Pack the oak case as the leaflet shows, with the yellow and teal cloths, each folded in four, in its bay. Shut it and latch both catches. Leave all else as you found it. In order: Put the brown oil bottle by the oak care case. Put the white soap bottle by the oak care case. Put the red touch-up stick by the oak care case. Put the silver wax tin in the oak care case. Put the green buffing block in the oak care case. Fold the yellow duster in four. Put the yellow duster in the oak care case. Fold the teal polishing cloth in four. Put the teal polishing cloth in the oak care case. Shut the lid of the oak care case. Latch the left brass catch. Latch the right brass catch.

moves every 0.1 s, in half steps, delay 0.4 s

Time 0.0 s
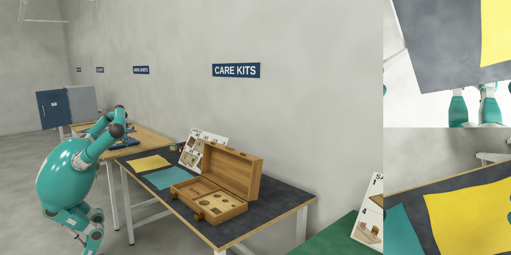C514 R369639709500600501466499594126t500425646i512574647m488574647e381602639 L356661778500600500535500406126t500575645i512426647m488426647e306618832

hold
R500496500e505504504 L500496500
R498486499e515508510 L500484500e509506504
R498472499e520502514 L500472500501500498500e515504506
R499460502501500498500e516490515 L500462500e512490503
R498450499e511482515 L498450499e511480500
R496446499e507476516 L498444499e510476497
R498450499e502472512 L500450500501500498500e505472498
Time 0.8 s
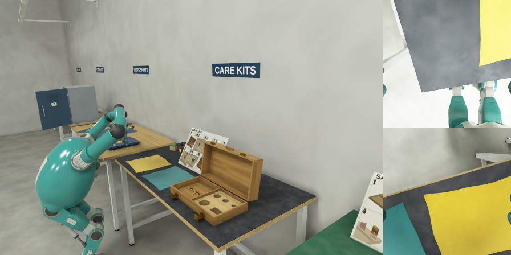C514 R369636709500600501466499594126t500425646i512574647m488574647e383603640 L356659778501600500535500406126t500575645i512426647m488426647e307618833

R500458500500500500500e500472506 L500458500e501470496
R500462500e499470504 L498460499e500470496
R498462499501500498500e497468503 L498460499e497466497
R498460499e495466502 L500460500e495464496
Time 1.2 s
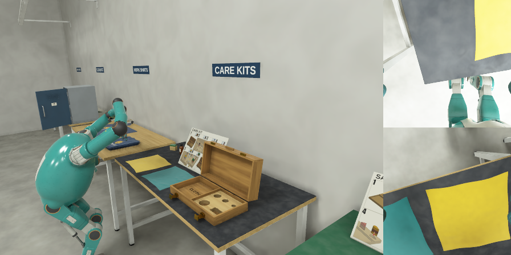C514 R368625709501600501466499594126t500425646i512574647m488574647e385599643 L355648778501600500535500406126t500575645i512426647m488426647e310615833

R498458499e493464502 L500458500501500498500e494462493
R498458499e489462500 L498458499e492462493
R498460499e490466498 L498460499e492464493
R498460499e487466499 L498460499e491464490
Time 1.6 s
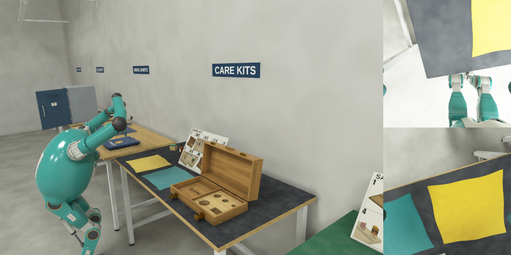C514 R368617709501600501466499594126t500425646i512574647m488574647e385593644 L355640778502600500535500406126t500575645i512426647m488426647e309608832

R499456502e481460499 L500456500e487458489
R502464501e482468497 L500464500e487464489
R502472501e483478500 L502472501e488474487
R504476501e477476497 L504476501499500502500e483474483
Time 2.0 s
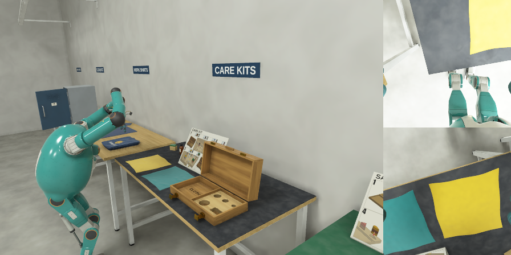C514 R367607709501600501466499594126t500425646i512574647m488574647e383585644 L355629777503600501535500406126t500575645i512426647m488426647e308600830

R506488502499500502500e476480495 L504488501e485482483
R509504504499500504500 L504506500499500504500e497504492
R507510503499500504500 L504512500e507514498
hold
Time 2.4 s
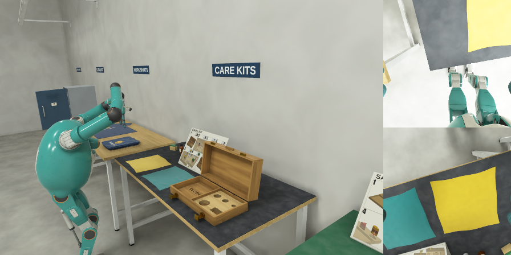C514 R368600709501600501466499594126t500425646i512574647m488574647e379578644 L355622778503600501535500406126t500575645i512426647m488426647e305592828

R498492499
hold
hold
R500498500
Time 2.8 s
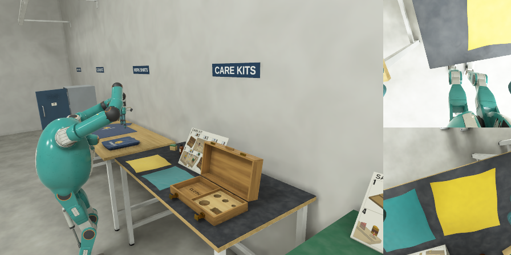C514 R369600709499600500466499594126t500425646i512574647m488574647e376576644 L356623778499600500535500406126t500575645i512426647m488426647e304591825

R502500505503502499500
R505502509507504498500
R507504514510506496500
R512504518513508494500 L500498500
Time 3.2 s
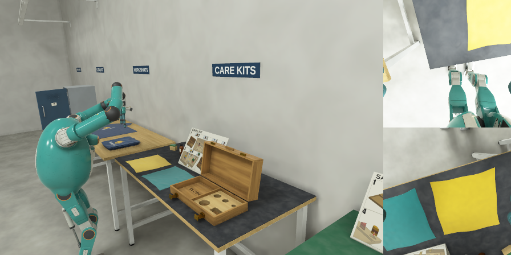C514 R369599709499600500466499594126t500425646i512574647m488574647e376576644 L356622778500600500535500406126t500575645i512426647m488426647e304591825

R516506524516508493500
R521508530518510492500e501502487
R524508533521512491500e500500485
R527506536525512491500e500504483
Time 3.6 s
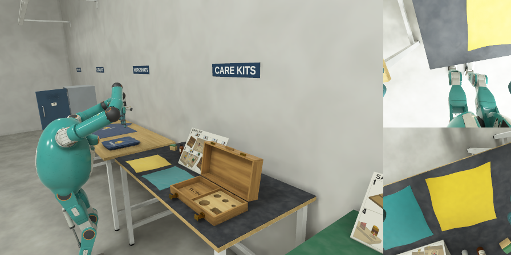C514 R371600712502600506470495595126t500425646i512574647m488574647e377577643 L356622778500600500535500406126t500575645i512426647m488426647e304591825

R531502540529512488500e501508481
R535500542531512487500e501510481
R538498545534510485500e502510479
R540494546538510485500e501510477
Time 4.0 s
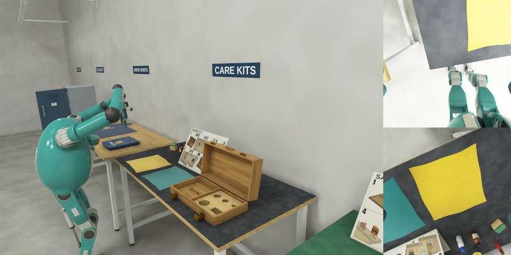C514 R376602719508598519477483596126t500425646i512574647m488574647e377578641 L356622778500600500535500406126t500575645i512426647m488426647e305591825

R540488546538508485500e501512475
R538478545542506482500e500510474
R536476544543504483500e500514472
R531470540544500481500e500514472
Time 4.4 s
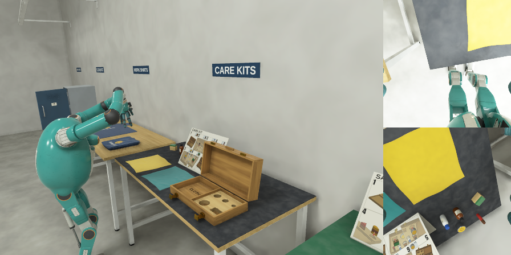C514 R384602729521589541482463591126t500425646i512574647m488574647e377579638 L356622778500600500535500406126t500575645i512426647m488426647e304591825

R524462537545496479500e498514471
R515460534545492479500e498516471
R503454531545488479500e495512470
R492458525545482479500e495514470
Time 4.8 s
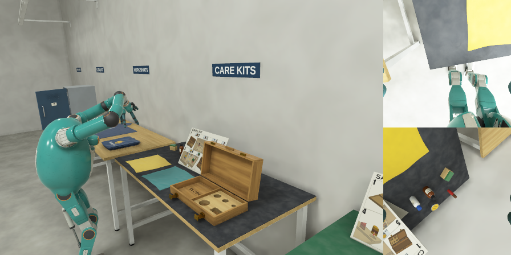C514 R393597739533569564479439577126t500425646i512574647m488574647e377582633 L356622778500600500535500406126t500575645i512426647m488426647e305591825

R477454519543476478500e495514468
R463460511539472477500e495516468
R450460506536468473500e494514472
R442456501533466466500e492510476
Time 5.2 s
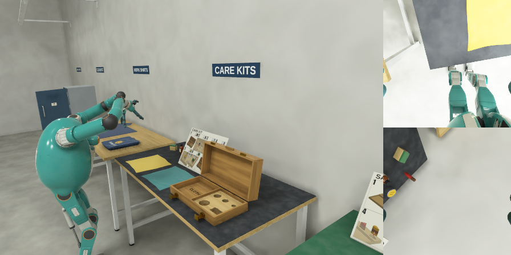C514 R396587747537539584463423552126t500425646i512574647m488574647e377585627 L356621778500600500535500406126t500575645i512426647m488426647e304591825

R443458497530466458500e495506481
R442462494525466452500e496504483
R436476488518464449500
R428492482512462449500
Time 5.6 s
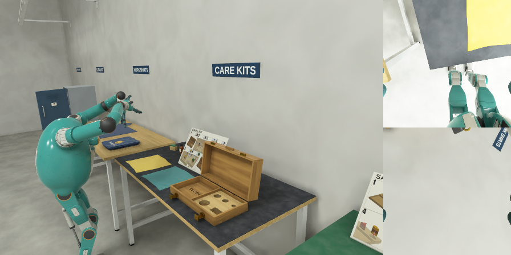C514 R387577749521507597440422519126t500425646i512574647m488574647e375588620 L356621778501600500535500406126t500575645i512426647m488426647e304591825

R423508476505460450500e495502485
R421518466499460452500e493500484
R422532458493460452500e491498484
R429546452487460452500e491496486
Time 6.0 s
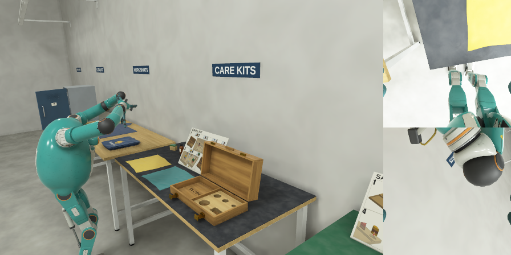C514 R373570747494489599415448489126t500425646i512574647m488574647e374588616 L356621778500600500535500406126t500575645i512426647m488426647e304591825

R445562448478464453500e490496483
R466576446470470451500e491496486
R486584443465476454500e491496486
R504588441462482455500e491496486
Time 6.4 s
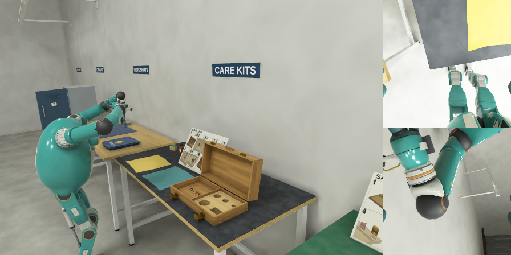C514 R355576740462499593409480463126t500425646i512574647m488574647e373589613 L356622778500600500535500406126t500575645i512426647m488426647e305591825

R520588439460490454500e491498486
R538584437457496455500e492496488
R551576436456502459500e493496491
R561564434458506460500e491494490
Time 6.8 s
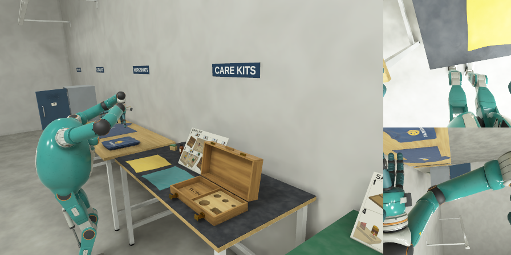C514 R348594728450535579415499447126t500425646i512574647m488574647e370588609 L356622778500600500535500406126t500575645i512426647m488426647e305591825

R567554434459510462500e491494490
R569544435463514464500e493498491
R569532435465518464500e493498491
R566524436468520468500e494498493
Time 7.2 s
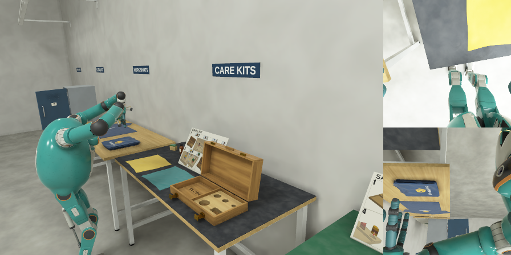C514 R357612713466571561417508444126t500425646i512574647m488574647e368588606 L356621778500600500535500406126t500575645i512426647m488426647e305591825

R562512441471520471500e494496493
R557506443474520474500e495496496
R553502448477520476500e495496496
R544498455480518479500e497498497
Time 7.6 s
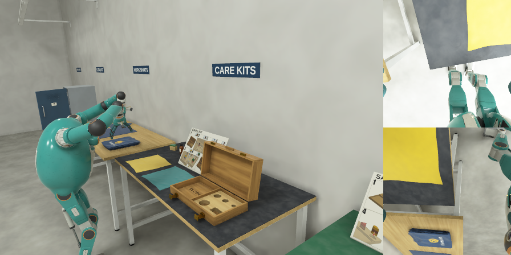C514 R372622698493591541414515451126t500425646i512574647m488574647e366587603 L356622778500600500535500406126t500575645i512426647m488426647e305591825

R537494461483516483500e497498497
R531494465486514486500e497498497
R522496472490510487500e497500497
R516498481493508491500
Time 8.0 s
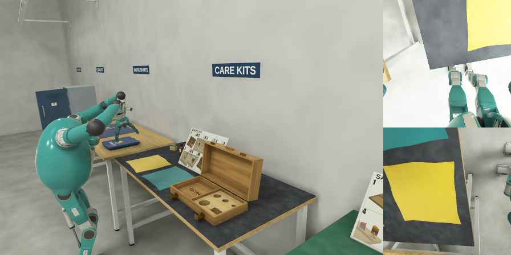C514 R385623685515596523411523460126t500425646i512574647m488574647e365587601 L356622778500600500535500406126t500575645i512426647m488426647e305591825

R511496489496506494500
R504498495
hold
hold
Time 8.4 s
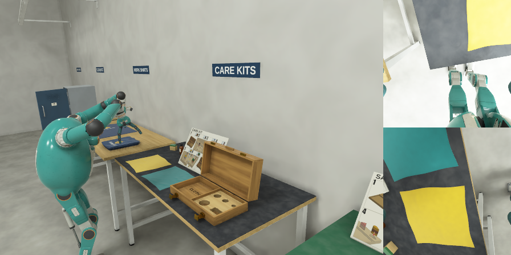C514 R391622678526596512410529466126t500425646i512574647m488574647e364587601 L356622778500600500535500406126t500575645i512426647m488426647e305591825

R500500500
B501499500
B502498499
B503495499
B505492498
B508489498
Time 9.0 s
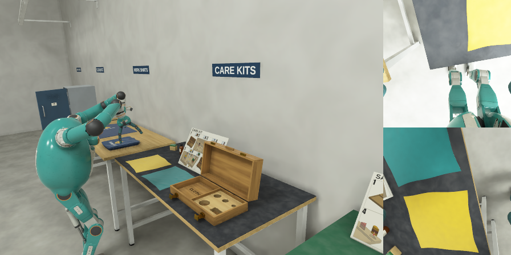C514 R392621677528595510410530468126t500425646i512574647m488574647e364586601 L356622778500600500535500406126t500575645i512426647m488426647e304591825

B510487497
B512485497
B513483496
B514481496
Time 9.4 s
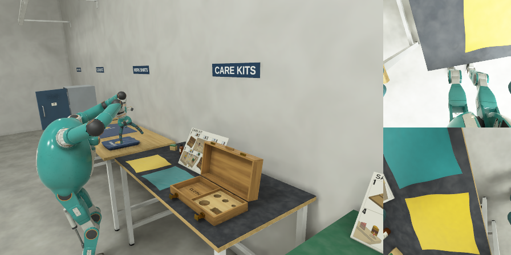C514 R394621675528595510410530468126t500425646i512574647m488574647e365586599 L358621776501600500535500406126t500575645i512426647m488426647e307591824

B516478495
B518476494
B519474494
B521472494
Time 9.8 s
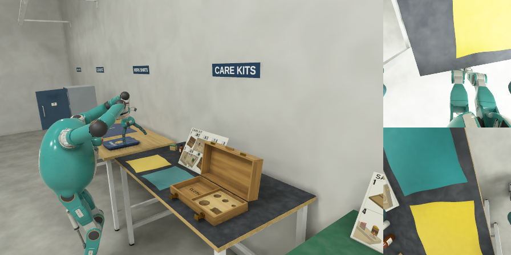C514 R402621669528596510410530469126t500425646i512574647m488574647e371586594 L367622770500600500534500406126t500575645i512426647m488426647e315591819

B522470494
B523468493
B524467492
B525466492
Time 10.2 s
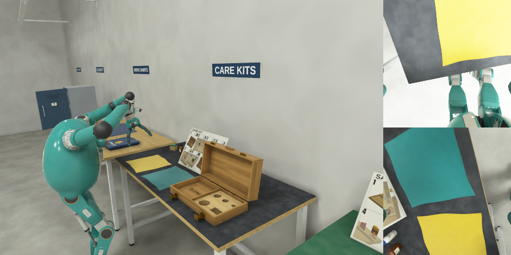C514 R412621659528596509409530471126t500425646i512574647m488574647e380586585 L379622761500600500532500405126t500575645i512426647m488426647e327591811

B526464492
B528463492
B528462492
B528461491
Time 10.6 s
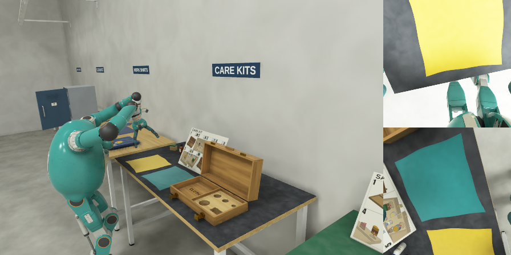C514 R426621646528595509409530473126t500425646i512574647m488574647e392586573 L395621749500600500530500405126t500575645i512426647m488426647e344591801

B529460491
B529460491
L500500500 B529460491
B530460491
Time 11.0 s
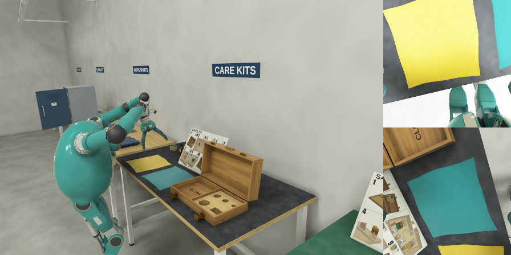C514 R441621631529596508408530475126t500425646i512574647m488574647e405586559 L413622735500600500527500404126t500575645i512426647m488426647e363591788

B530460491
B530460491
B529460491
B529460491
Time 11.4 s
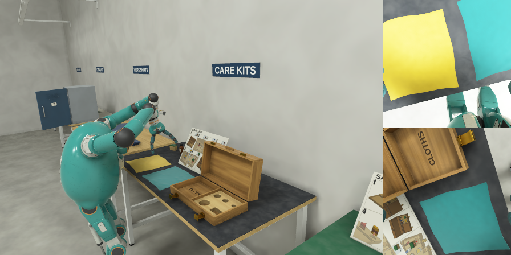C514 R457621615529595507407530477126t500425646i512574647m488574647e419586544 L431622719500600500525500403126t500575645i512426647m488426647e383591774

B528461491
B528462492
B527463492
B527464492
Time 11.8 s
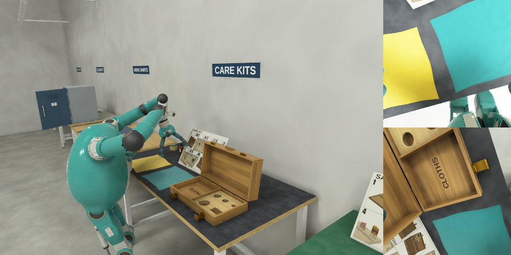C514 R473621598529596506407530480126t500425646i512574647m488574647e433586528 L450622703500600500522500402126t500575645i512426647m488426647e403591759

B526466492
B524467493
B523468493
B522470493
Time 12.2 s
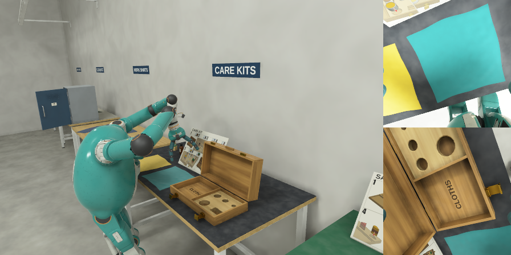C514 R487621581529596506406530482126t500425646i512574647m488574647e445586512 L467622687500600500520500402126t500575645i512426647m488426647e421591744

B521472493
B519474494
B518476495
B516478495
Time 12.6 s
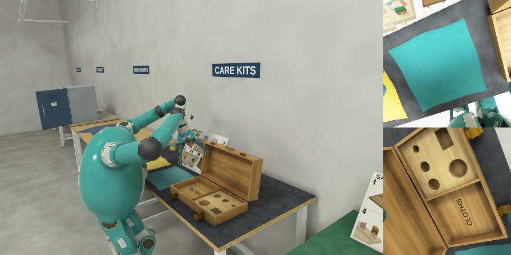C514 R499621567529596505406530484126t500425646i512574647m488574647e456586498 L481621673500600500517500402126t500575645i512426647m488426647e437591730

B515480496
B513482496
B511485497
B510487497
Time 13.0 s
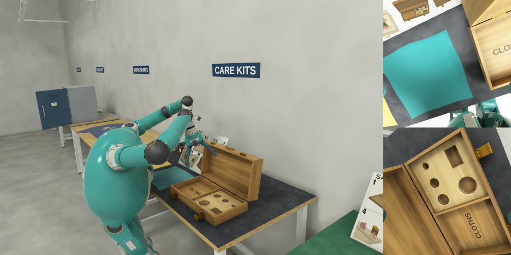C514 R508621555529596504406530486126t500425646i512574647m488574647e464586487 L492622661500600500516500401126t500575645i512426647m488426647e450591719

B508489498
B506492498
B504495499
hold
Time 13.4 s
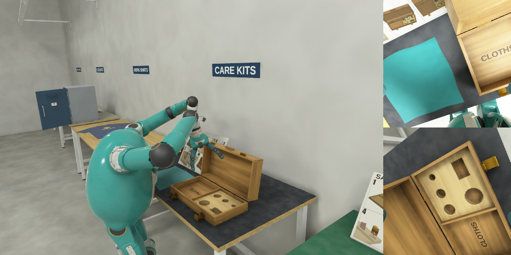C514 R514621547529596504405530487126t500425646i512574647m488574647e470586479 L500622654500600500515500401126t500575645i512426647m488426647e458591712

hold
hold
hold
hold
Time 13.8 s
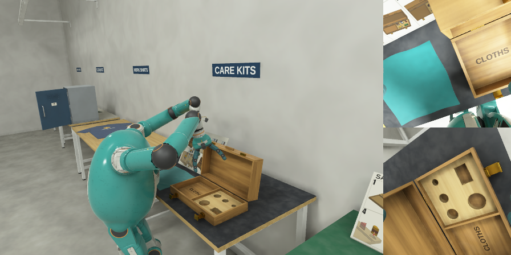C514 R517621544529596504405530488126t500425646i512574647m488574647e473586476 L503622650500600500514500401126t500575645i512426647m488426647e462591708

R495518479499500506500t500504500i500496500m500496500 L486512522501494496500t500496500i500504500m500504500e472496524
R489538456498500514500t500512500i500488500m500488500 L470524550499486494500t500488500i500512500m500512500e441498549
R480556434497500520500 L453530575499480492500t500488500i500512500m500512500
R479568420496500524500t500510499i500489499m500489499 L444534594499478492500t500490500i500511500m500511500
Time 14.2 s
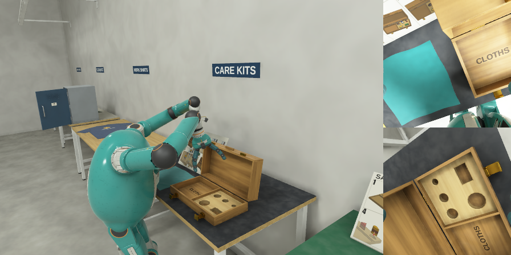C514 R516621544529595504405530488126t500425646i512574647m488574647e473586476 L502621651501600500514500401126t500575645i512426647m488426647e462591708

R478572413496500526500t500507499i500489499m500489499 L441530602499478492500t500493500i500511500m500511500
R479570418496498526500t500506500i500489500m500489500 L440526604501480494500t500494500i500511500m500511500
R483558432497498520500t500506500i500488500m500488500 L440522606501482496500t500494500i500511500m500511500
R488542451498500514500t500506500i500487500m500487500 L442520608501484496500t500494500i500511500m500511500
